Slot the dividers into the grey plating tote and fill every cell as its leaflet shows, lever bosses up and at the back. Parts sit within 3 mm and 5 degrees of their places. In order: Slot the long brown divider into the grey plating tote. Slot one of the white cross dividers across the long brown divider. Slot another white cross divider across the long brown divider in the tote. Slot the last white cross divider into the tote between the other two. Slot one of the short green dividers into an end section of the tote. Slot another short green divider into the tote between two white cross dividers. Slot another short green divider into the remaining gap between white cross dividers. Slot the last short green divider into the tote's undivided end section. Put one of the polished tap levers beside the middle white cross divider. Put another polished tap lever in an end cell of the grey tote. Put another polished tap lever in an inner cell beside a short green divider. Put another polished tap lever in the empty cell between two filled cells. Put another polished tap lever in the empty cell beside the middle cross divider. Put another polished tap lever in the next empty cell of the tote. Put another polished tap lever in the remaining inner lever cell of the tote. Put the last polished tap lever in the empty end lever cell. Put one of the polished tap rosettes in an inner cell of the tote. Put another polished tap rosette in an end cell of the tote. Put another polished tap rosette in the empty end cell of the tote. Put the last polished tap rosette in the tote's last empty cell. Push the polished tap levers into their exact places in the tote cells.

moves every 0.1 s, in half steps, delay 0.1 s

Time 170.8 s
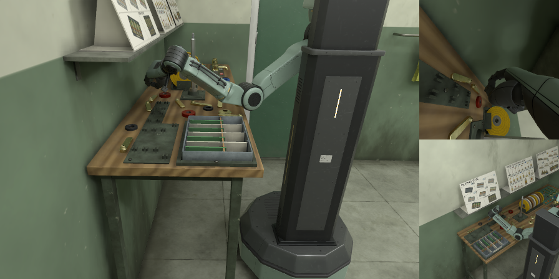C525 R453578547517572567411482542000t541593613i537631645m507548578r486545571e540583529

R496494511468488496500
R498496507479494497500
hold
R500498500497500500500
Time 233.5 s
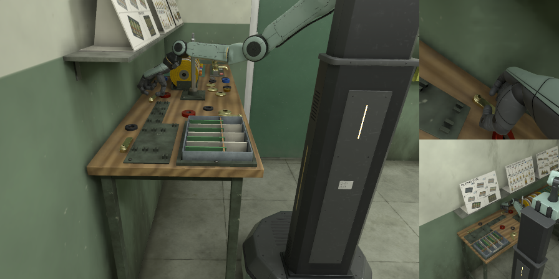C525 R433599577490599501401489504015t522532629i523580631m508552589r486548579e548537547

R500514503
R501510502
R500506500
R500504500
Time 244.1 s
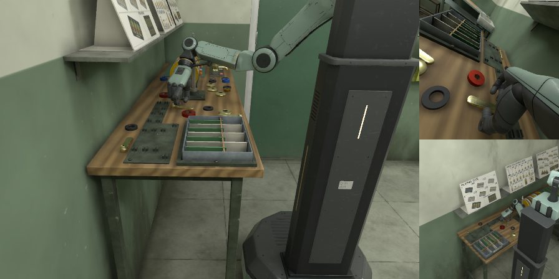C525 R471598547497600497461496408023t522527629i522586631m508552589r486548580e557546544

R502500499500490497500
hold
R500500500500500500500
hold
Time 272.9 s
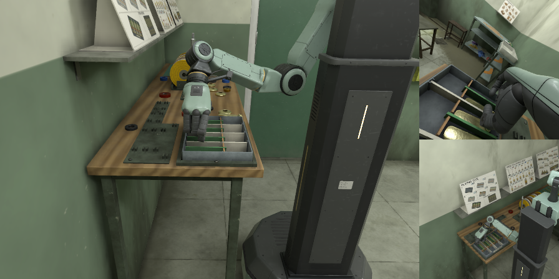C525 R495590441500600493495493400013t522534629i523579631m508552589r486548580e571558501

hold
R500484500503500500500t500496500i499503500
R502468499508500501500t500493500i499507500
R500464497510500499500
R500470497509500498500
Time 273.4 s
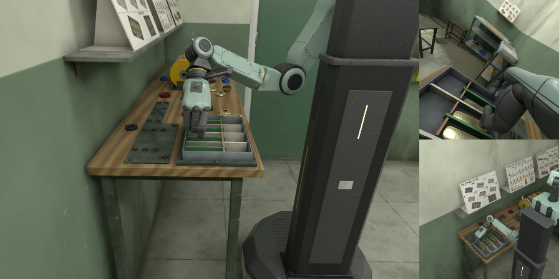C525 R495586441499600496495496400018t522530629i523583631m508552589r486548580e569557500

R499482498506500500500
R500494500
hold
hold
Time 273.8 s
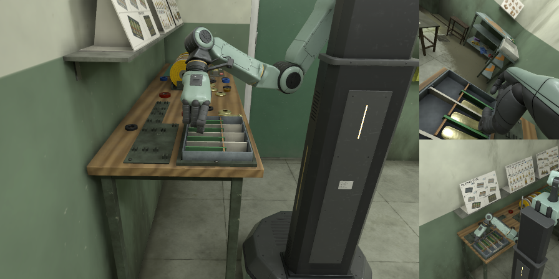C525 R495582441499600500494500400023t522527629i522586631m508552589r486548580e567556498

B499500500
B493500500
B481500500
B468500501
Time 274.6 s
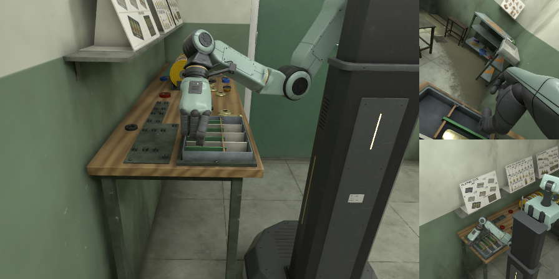C525 R495582419500600500495500400023t522527629i522586631m508552589r486548580e567556480

B456500501
B464500501
B476500501
B489500500
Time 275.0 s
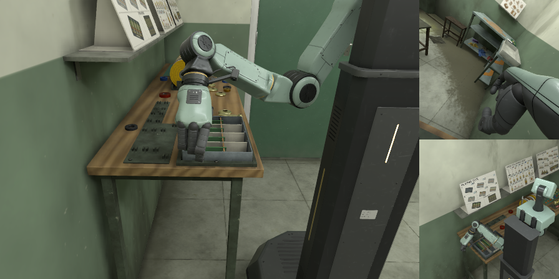C525 R495583401500600501495501400023t522527629i522586631m508552589r486548580e567556460

hold
hold
hold
hold
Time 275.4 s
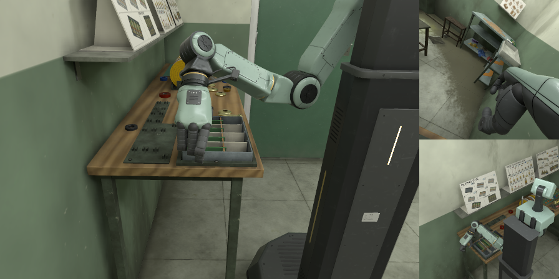C525 R495582400500600500495500400023t522527629i522586631m508552589r486548580e567556458

R504502517500510500500
R509502545500524500500
R514502569500536503500
R518504584500546503500
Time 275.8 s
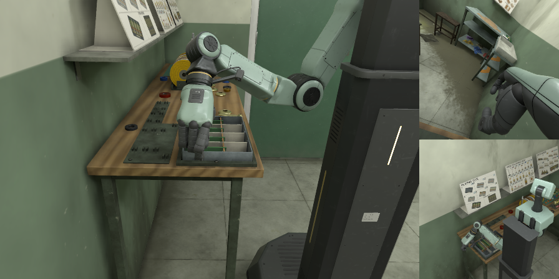C525 R496583404500600500486500401023t522527629i522586631m508552589r486548580e571558460

R522506601501558502500
R525508617501568502500
R526508627501572502500
R524506628503572500500
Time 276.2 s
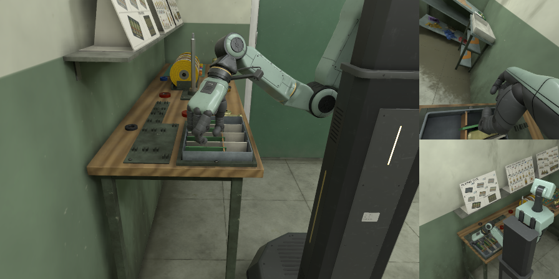C525 R502584430498600500440499420023t522527629i522586631m508552589r486548580e588567470

R524506628502574496500
R523506627498574491500
R520504627493574485500
R519502625490574479500
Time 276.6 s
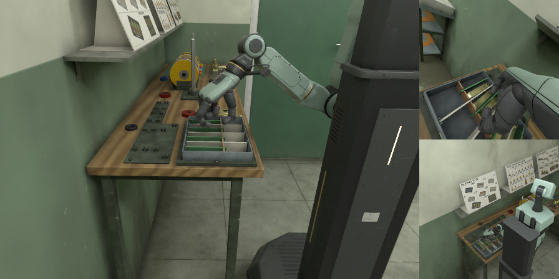C525 R507585457502600498407501463023t522527629i522586631m508552589r486548580e605571476

R518500618485572473500
R514498611480570467500
R512500602477568467500
R513502596479566468500
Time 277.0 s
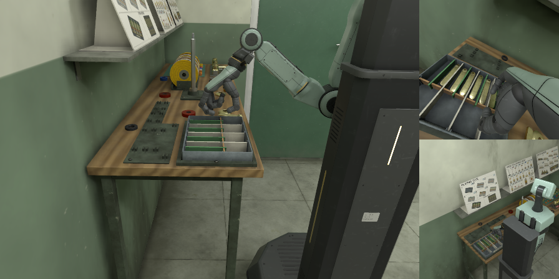C525 R512585482517596478403521515023t522527629i522586631m508552589r486548580e604570479

R516506591484570474500
R520508585492574481500
R522514573503576487500
R521518563514576491500
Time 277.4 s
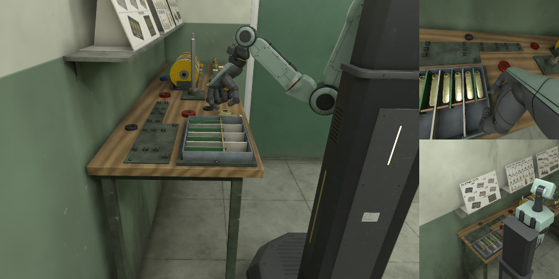C525 R516586500514589457429539558023t522527629i522586631m508552589r486548580e600570483

R521522553523576496500
R519524544528574500500
R519526539533572501500
R518526534535570502500
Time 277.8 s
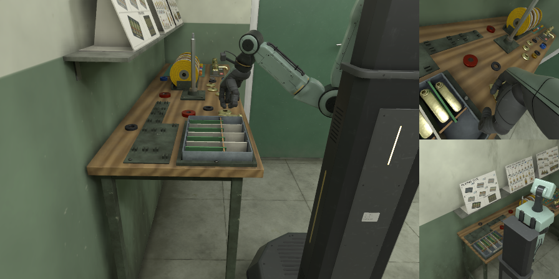C525 R520591512494595470474527593023t522527629i522586631m508552589r486548580e606571480

R514524530534564503500
R511524525531556503500
R510520521524546501500
R507514518518536500500
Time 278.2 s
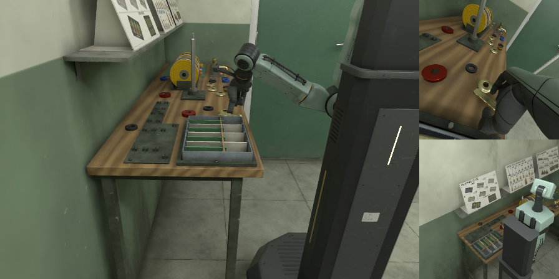C525 R522596520484599499519504598023t522527629i522586631m508552589r486548580e609571478

R505510512513524500500
R502506506507514499500
R501504504
hold
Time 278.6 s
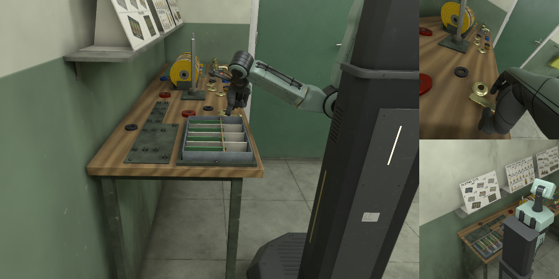C525 R523598522485598509534497594023t522527629i522586631m508552589r486548580e607571477

R500500500
hold
Rt500502500i500498500
R500508500t501505500i501494500
R501518502
R501518502t500503500i501494500
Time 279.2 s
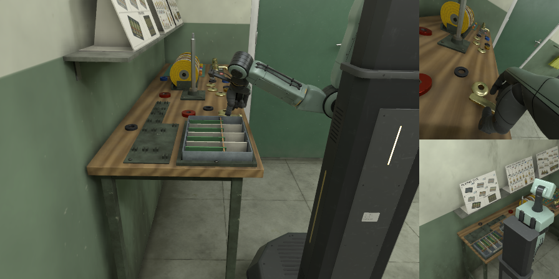C525 R523599522485598509534497594020t522529629i522584631m508552589r486548580e607571477

R501514502i501494500
R501510502t500501500i501494500
R500506500t500502500i501494500
R500504500t500504500i500494500
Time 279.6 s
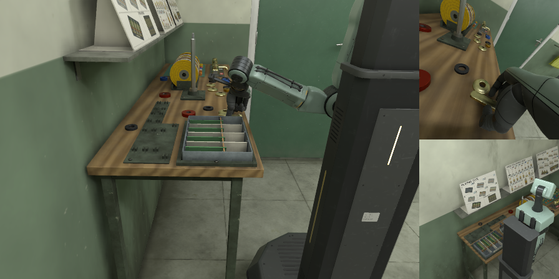C525 R524602523485598509534497594013t522532629i524577631m508552589r486548580e608571477

Rt500504500i500495500
Rt500504499i500499499
Rt500500499i500499499
Rt500503498i501495497m500500499r500500499
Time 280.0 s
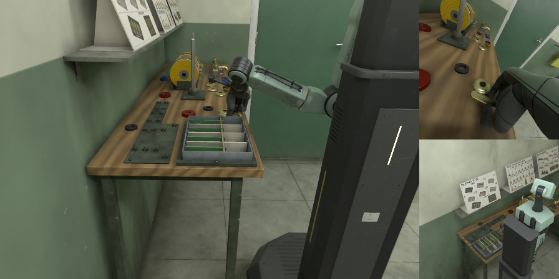C525 R524603523485598509534497594007t523536629i524571631m508552589r486548580e608571477

Rt501507496i502490495m500500496r500500496
Rt501512495i502487494
Rm500500496r500500496
Ri503486494m500500496r500500497
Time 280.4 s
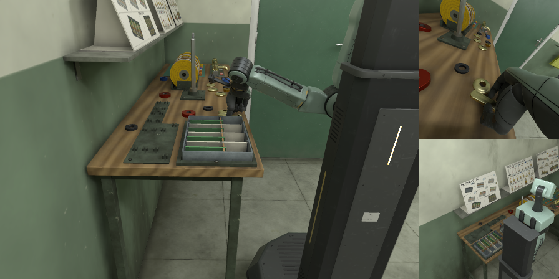C525 R524603523485598509534497594006t523536629i524571631m508552586r486548576e608571477

Rt501512494i503486493m500500496r500500497
Rm500500496r500501497
hold
R500498500m500500496r500501497
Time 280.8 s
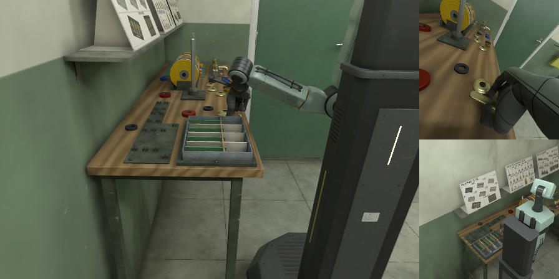C525 R524603523485598509534497594006t523536629i525571632m508552582r486549573e608571477

R497480497501498502500
R497460490501492502500m500501497r500501497
R494452477501476502500
R489454462503458503500
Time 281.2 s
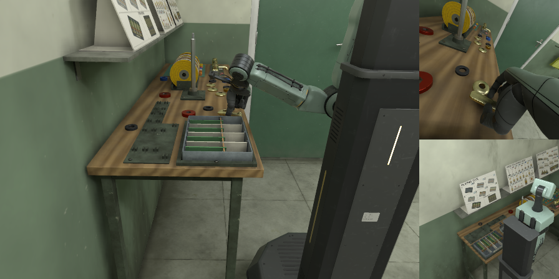C525 R523599522484598509532496595006t523536629i525570632m508553577r486550569e608571477

R485456448502444506500m500501499r500501499
R483456439504436507500
R481458437504434507500
R480460436501432507500
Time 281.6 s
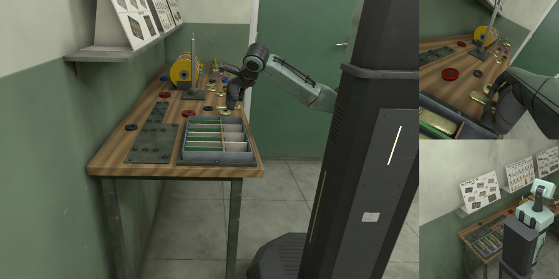C525 R520590513479598505499495600007t523536629i525571632m508554576r486551568e617571476

R480464436501432507500
R479468434502432506500
R479474434502432506500
R479480434501430504500
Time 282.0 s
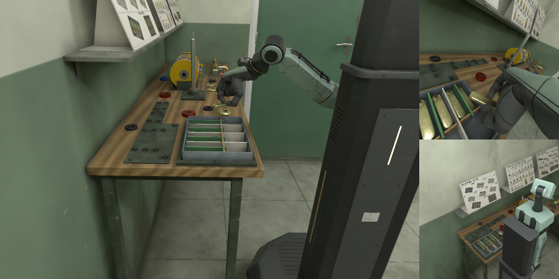C525 R515581496475597494445491583007t523536629i525571632m508554576r486551567e625571476

R479488434501430504500
R479496434501432504500
R480502439500432503500
R480508441501430502500
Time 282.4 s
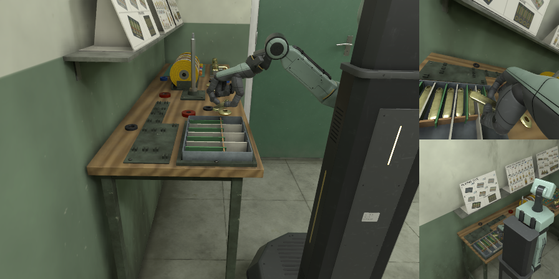C525 R511578481479597484411488544007t523536629i525571632m508554576r486551567e625571476

R481510443501430502500
R481512443502432499500
R481512446502432499500
R481510446502432499500
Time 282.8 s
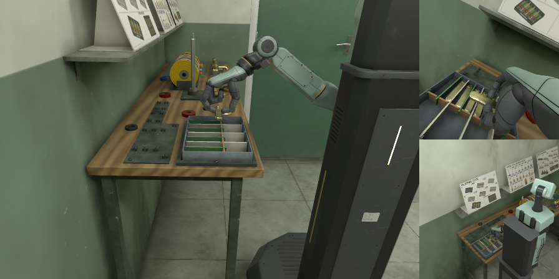C525 R507581468489597478401488494007t523536629i525571632m508554576r486551567e617571476

R481510446502432499500
R482512444502430499500
R482512444502430499500
R481510443502432499500
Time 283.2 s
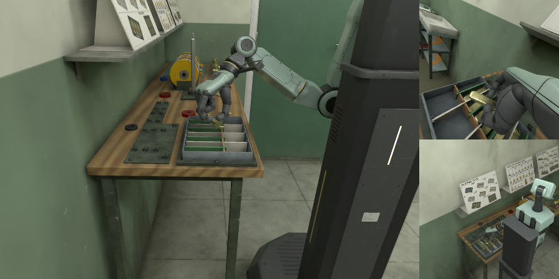C525 R503584456502598479417489445007t523536629i525571632m508554576r486551567e601570479

R481510440502432499500
R480510439502432499500
R482510442502438499500
R483510446502446499500
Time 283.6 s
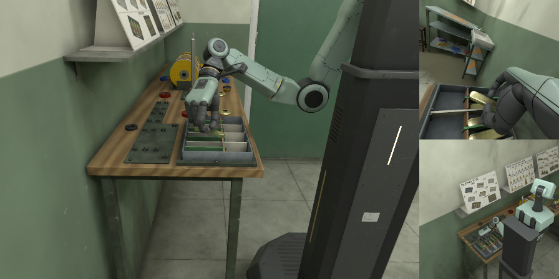C525 R500586443512598485456491411007t523536629i525571632m508554576r486551567e582565478

R487508453502456499500
R490504464500466500500t502512494
R495502475501478502500
R496500485501488502500
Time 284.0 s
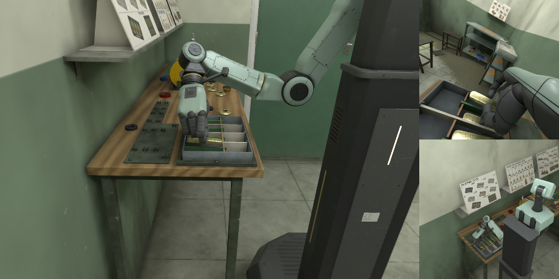C525 R497589433517598491489493401007t523536629i525571632m508554576r486551567e568558473

R499500493500494500500
hold
R500498500
hold
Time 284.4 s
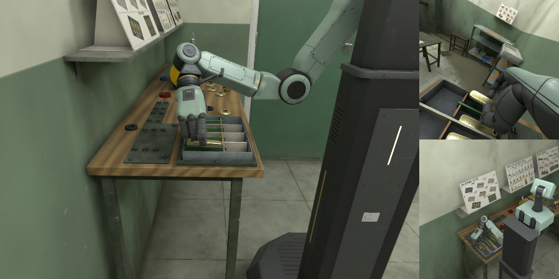C525 R496589431517598493495494400007t524536629i525570632m508554576r486551567e566557472

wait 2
R500508503500498500500
R500518503500496500500
R500518503
R500514503500498500500
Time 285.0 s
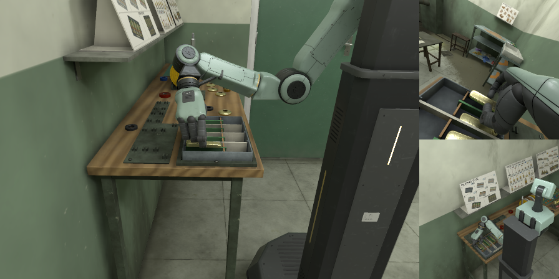C525 R496591432517598493497493400007t524536629i525570632m508554576r486551567e566557472

R501512502
R501508502500498500500
hold
hold
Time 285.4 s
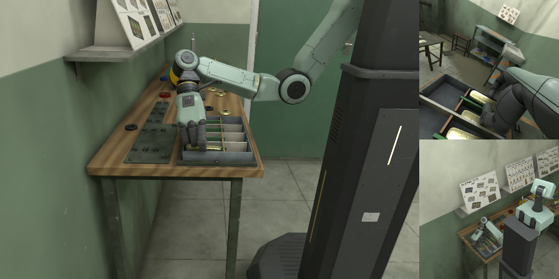C525 R496594432518598493498493400007t524536629i525570632m508554576r486551567e566557472

hold
Rt500506497i500493496
R500500500t501500500i500499500
Rt500499500i500501500
hold
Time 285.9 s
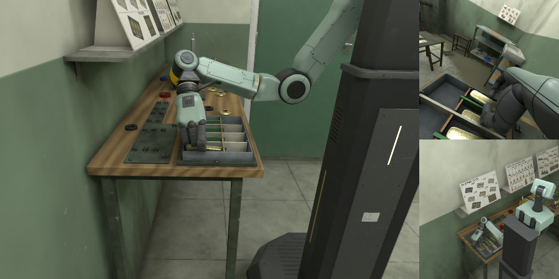C525 R496594432518598493499493400007t524536630i525570632m508554576r486551567e566557472

Rt499498500i500504500m500499503r500499502
Rt499495500i499508499m500498508r500499506
Rm500498509r500497508
Rt499499499i498505499m500499508r500498508
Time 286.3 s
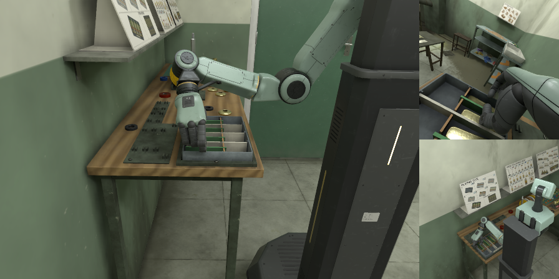C525 R496594432518598493499493400011t523533629i525574631m508553579r486550570e566557472

Rm500500506r500499506
Rt499503500
Rm500501502r500500502
Rt500501500
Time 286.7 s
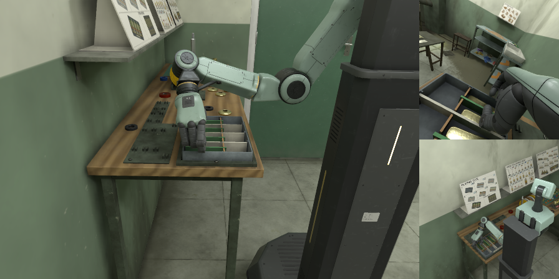C525 R496594432518598493499493400014t522533629i523579630m508552588r486548579e566557472

Rm500500501
hold
R500496500
R500492500
R500484500
R502476499
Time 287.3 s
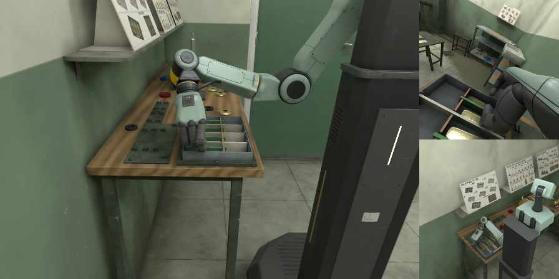C525 R496593432518598493499493400013t522533629i523579630m508552589r486548579e566557472

R500478500
R500490500
hold
hold
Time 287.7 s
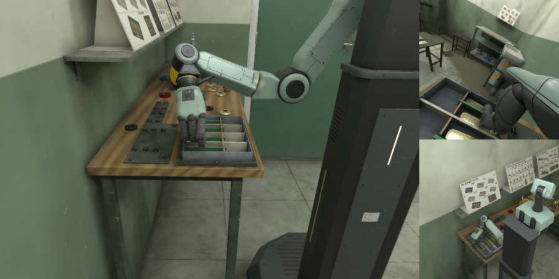C525 R496589432517598493498493400013t522533629i523579630m508552589r486548579e565556472

R503500519498506501500t500496500i500503500
R505498543500512503500t500493500i499507500
R508498566500516503500t500490502i499509500
R510498583500520503500t499494500
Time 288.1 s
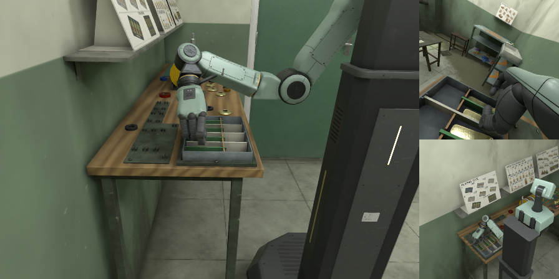C525 R497589436516598492494493400018t522530629i523583630m508552589r486548579e567558474

R511498603498528504500
R512500617500532506500t500499499
R515500626501532504500
R515500626501532504500
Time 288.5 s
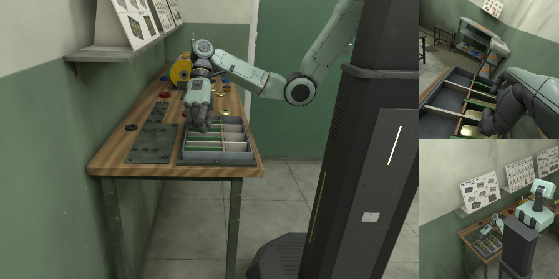C525 R499589455512599489478491403027t522524629i522589630m508552589r486548579e576562483

R513500625501532504500
R513500625501532504500
R515502626503528503500
R515504626504526502500
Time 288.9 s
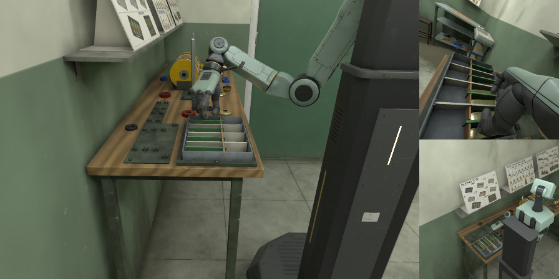C525 R502589486503599486452489413028t522524629i522589630m508552589r486548579e584564491

R513504625504524502500
R513506625504522502500
R513508625506520500500
R513508625504518499500
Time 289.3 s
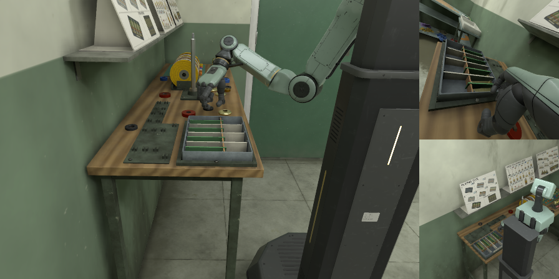C525 R505590513499599487437489423028t522524629i522589630m508552589r486548579e587564499

R515510623504516499500
R513510625507514499500
R513512625509514498500
R515512623507514499500
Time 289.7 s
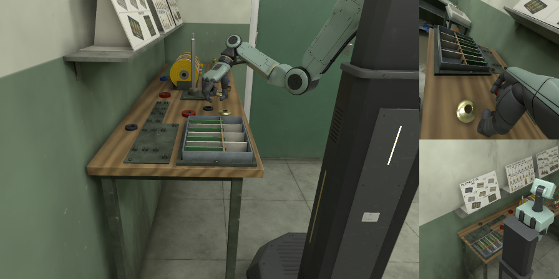C525 R508592540497599489428491432028t522524629i522589630m508552589r486548579e586560511

R515512623507514499500
R513510625507514499500
R513510625507514499500
R515510623509512498500
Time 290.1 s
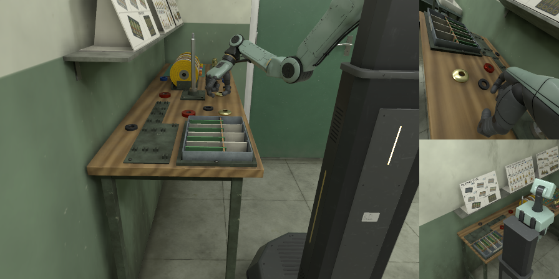C525 R512595568497600493421493440028t522524629i522589630m508552589r486548579e584552525

R513510612507512499500
R510508599507512499500
R509506582507508499500
R506504563504506499500
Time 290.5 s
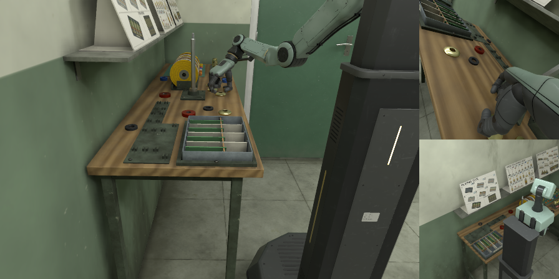C525 R515597592498600496415496447028t522524629i522589630m508552589r486548579e582540540

R503502541504504499500
R502500524
R501500510503502500500
hold
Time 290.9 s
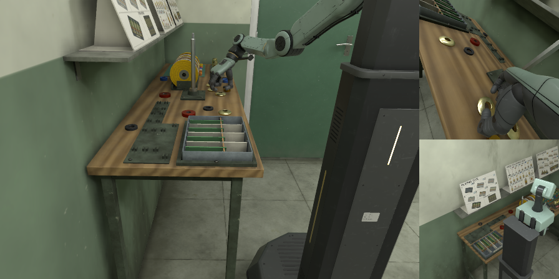C525 R516598602498600498414498450028t522524629i522589630m508552589r486548579e581532548

hold
hold
R498508501
R498516501
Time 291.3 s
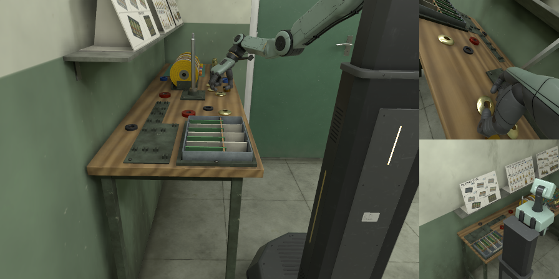C525 R516598603498600499413498450028t522524629i522589630m508552589r486548579e581532547

R500518500
R500514500
R501508502
R498504501
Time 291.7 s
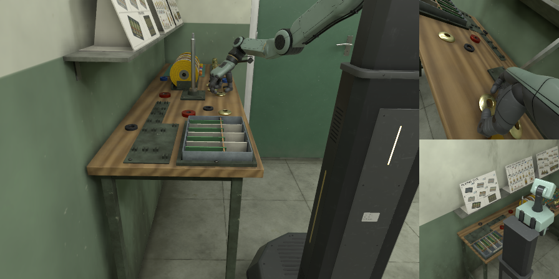C525 R516602603498600499413498450028t522524629i522589630m508552589r486548579e581531548

R498502501
hold
hold
Rt500502500i500498500
Rt500505500i500495500
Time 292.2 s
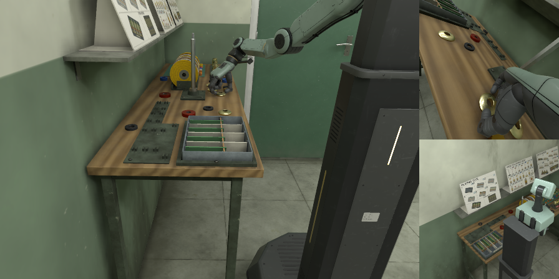C525 R516602603498600499413498450028t522524629i522589630m508552589r486548579e580530549

hold
Rt500504500i501495500
Rt500498500i501495500
Rt500501499i500497499
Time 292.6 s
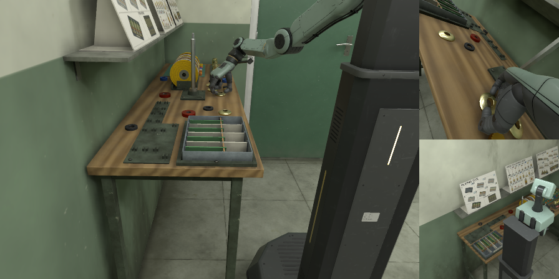C525 R516602603498600499413498450022t522527629i523584631m508552589r486548579e580530549

Rt501507498i501493497m500500497r500500497
Rt500506498i500497498m500499496r500500496
Rt501507498i501495499
Rm500500497r500501497
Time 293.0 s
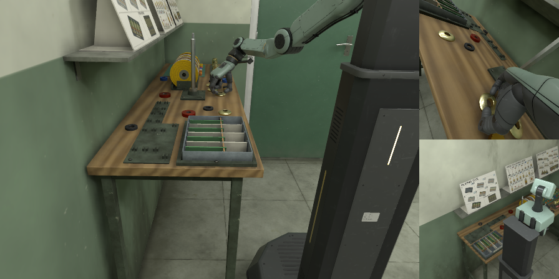C525 R516602603498600499413498450021t522527629i523583630m508552586r486548576e580530549

Rt501507498i501493498m500501497
Rt500508498r500501498
Rt500509497i501492497m500501497r500501498
hold
hold
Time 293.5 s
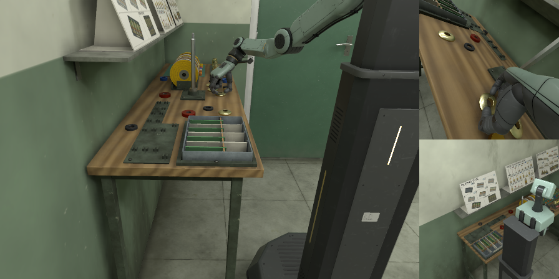C525 R516602603498600499413498450022t522527629i523583630m508553582r486550573e580530549

R500484494t501510496i502490497m500500498r500500498
R501468483500498500500
R502470462501494502500t501512496i502488496m500500498
R504482442503492503500
